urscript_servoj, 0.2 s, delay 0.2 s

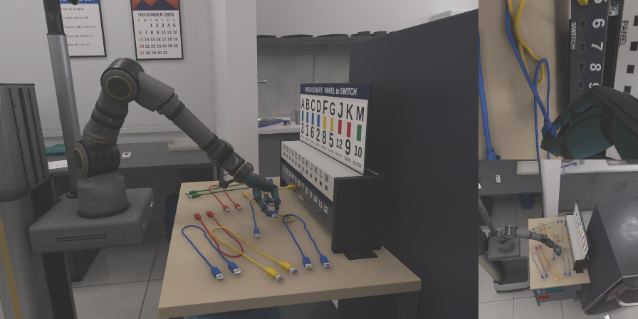R joints 52 33 48 119 58 -37 -115, 533 -143 54, 12 -64 -76, 98 19 0, 2, tips 12 30 104, 13 51 105, 6 37 55. Torso joints 482. Base. Camera 352 -933 394, 12 97 -23, 99 -13 -3
servoj([0.9016, 0.5696, 0.8364, 2.0747, 1.0180, -0.6375, -2.0092])
rq_move(250)
set_thumb([0.012, 0.030, 0.104])
set_index([0.013, 0.051, 0.105])
set_middle([0.006, 0.037, 0.055])
set_torso([0.482])
set_base([0.000, 0.000, 0.0000])

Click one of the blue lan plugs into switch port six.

servoj([1.1051, 0.5549, 0.9848, 2.1049, 0.6597, -0.2468, -2.0556])
rq_move(255)
set_thumb([0.014, 0.044, 0.099])
set_index([0.015, 0.037, 0.100])
set_middle([0.006, 0.037, 0.053])
set_base([0.000, 0.000, 0.0002])
